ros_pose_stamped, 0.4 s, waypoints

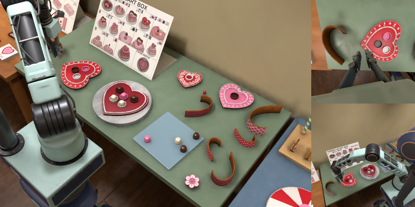R 363 483 99, 8 1 -100, 29 -96 1, 18. Base. Camera -253 -627 1074, 51 44 -74, 65 -76 -1
pose: {position: {x: 0.3632, y: 0.4828, z: 0.0993}, orientation: {x: -0.989, y: -0.145, z: -0.042, w: 0.001}}
gripper: {position: 0.0175}
base: {forward: 0.0000, left: 0.0000, turn_left: 0.000}

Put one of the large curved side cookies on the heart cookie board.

pose: {position: {x: 0.3624, y: 0.6407, z: 0.0772}, orientation: {x: -0.975, y: -0.211, z: -0.066, w: 0.015}}
base: {forward: -0.0001, left: 0.0001, turn_left: 0.000}
